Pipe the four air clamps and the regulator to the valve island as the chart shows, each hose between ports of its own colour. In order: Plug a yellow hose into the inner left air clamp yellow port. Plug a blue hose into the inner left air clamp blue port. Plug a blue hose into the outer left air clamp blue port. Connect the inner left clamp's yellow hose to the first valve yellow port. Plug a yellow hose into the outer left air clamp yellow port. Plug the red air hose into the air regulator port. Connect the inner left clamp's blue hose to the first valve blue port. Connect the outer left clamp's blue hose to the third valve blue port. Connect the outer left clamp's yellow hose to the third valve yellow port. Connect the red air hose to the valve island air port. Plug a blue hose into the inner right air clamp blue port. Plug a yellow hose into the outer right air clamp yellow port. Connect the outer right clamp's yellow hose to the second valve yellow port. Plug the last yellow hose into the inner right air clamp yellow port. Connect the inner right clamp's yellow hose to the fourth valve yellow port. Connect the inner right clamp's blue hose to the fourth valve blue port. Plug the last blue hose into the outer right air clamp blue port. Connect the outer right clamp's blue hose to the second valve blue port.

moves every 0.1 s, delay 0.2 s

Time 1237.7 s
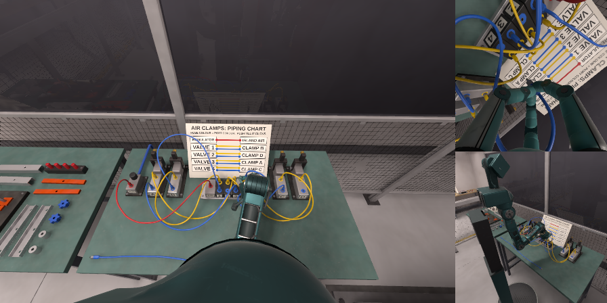C551 R522673348493564577479424561000t500501647i510506651m490506651e507649257 E513551

R500516501492500502500
R500512501494500501500
R500508501496500501500
R500504500
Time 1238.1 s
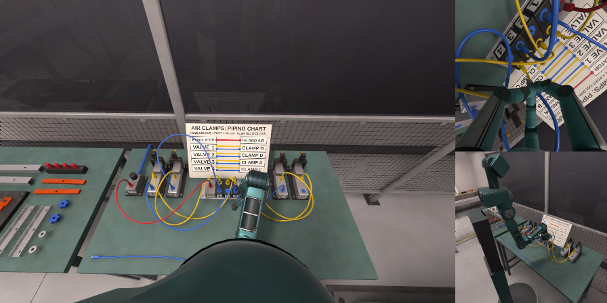C551 R522681349490572568482431570000t500501647i510506651m490506651e509648261 E513551

hold
hold
hold
hold
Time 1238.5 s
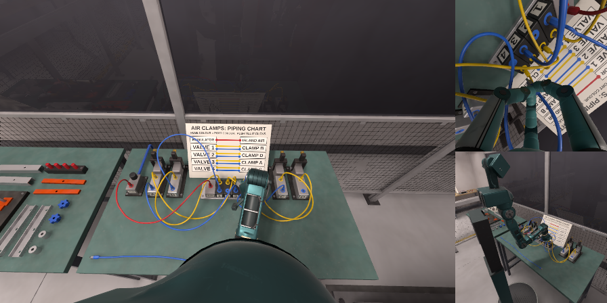C551 R522682349490573567482432571000t500501647i510506651m490506651e509648262 E513551

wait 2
R500502500
R500505500
R500509499
R500512499
R500514499
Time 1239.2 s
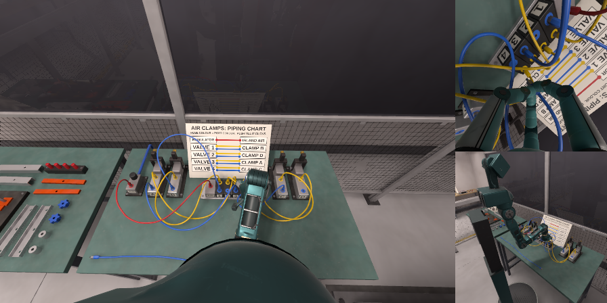C551 R522684349490573567482432571000t500501647i510506651m490506651e509648261 E513551

R500515498
R500515498
R500513499
R501510499
